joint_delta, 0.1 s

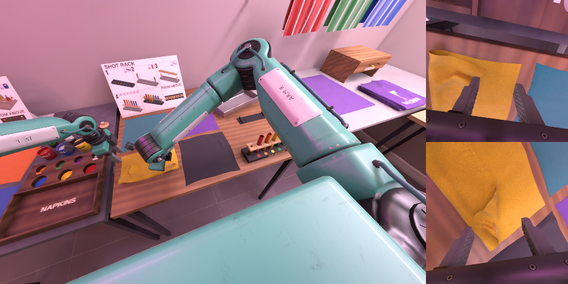R joints 100 5 -118 107 -113 67 42, 519 62 885, 40 1 -92, 85 -37 37, 70. L joints 101 43 -122 94 -78 60 -45, 617 250 879, 0 -13 -99, 100 0 0, 50. Torso joints 632. Base. Camera 128 -25 1418, 60 -22 -77, -35 -94 0

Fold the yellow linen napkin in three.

R491488513480532529544500 L494484505468504508487496 B500500500
